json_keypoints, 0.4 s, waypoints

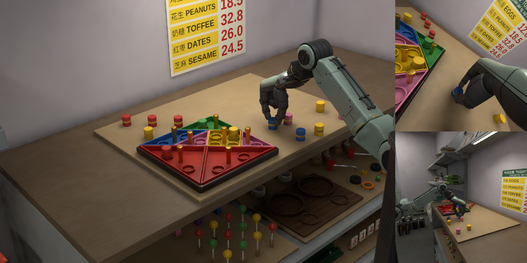R 469 259 49, 4 2 -100, 85 52 5, 9, tips 20 37 148, 20 79 150, 8 52 88, -13 49 79. Base. Camera -898 451 726, 89 2 -46, 0 -100 -4
{"arm": {"points": [463.8, 256.3, 169.2, 456.2, 251.5, 48.7, 480.9, 266.5, 50.0], "thumb": [19.9, 37.4, 148.4], "index": [20.3, 78.9, 150.0], "middle": [8.2, 52.1, 88.2], "ring": [-13.2, 48.7, 78.5]}, "base": [0.0, 0.0, 0.000]}

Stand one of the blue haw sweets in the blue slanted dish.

{"arm": {"points": [461.7, 261.9, 196.0, 458.0, 259.5, 75.7, 475.0, 269.9, 76.6], "thumb": [19.9, 41.7, 147.2], "index": [21.4, 74.0, 149.1], "middle": [8.3, 52.2, 81.5], "ring": [-13.2, 48.7, 73.4]}}
